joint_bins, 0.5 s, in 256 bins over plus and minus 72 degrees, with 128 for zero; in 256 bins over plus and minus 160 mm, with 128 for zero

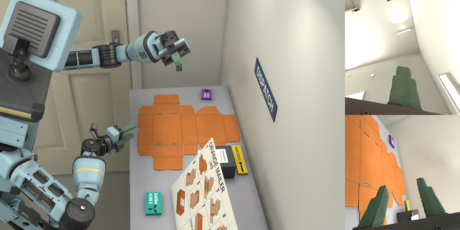R joints 85 41 -90 132 -15 -50 0, 467 -5 1003, 74 65 -17, 22 0 98, 44. L joints 106 13 -46 52 -38 58 -93, 649 -6 1331, 4 -98 20, 88 13 47, 0. Torso joints 442. Base. Camera 527 -1294 2200, 6 75 -65, 100 -8 0

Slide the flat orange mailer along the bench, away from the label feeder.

124 127 128 125 123 130 129 103 122 149 102 176 134 38 180 0 128 128 128 128
